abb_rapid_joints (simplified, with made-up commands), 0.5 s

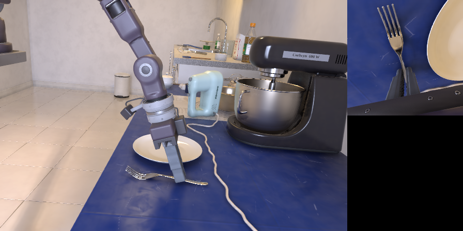R joints 23 75 11 72 -17 15 -2, 661 -197 759, 34 -2 -94, 7 100 0, 8. Camera 620 -744 1073, 3 95 -30, 100 0 9
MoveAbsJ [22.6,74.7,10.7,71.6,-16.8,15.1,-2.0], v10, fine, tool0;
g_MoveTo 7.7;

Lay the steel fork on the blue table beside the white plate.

MoveAbsJ [22.6,74.3,10.7,72.1,-16.7,15.1,-2.1], v10, fine, tool0;
g_MoveTo 39.7;
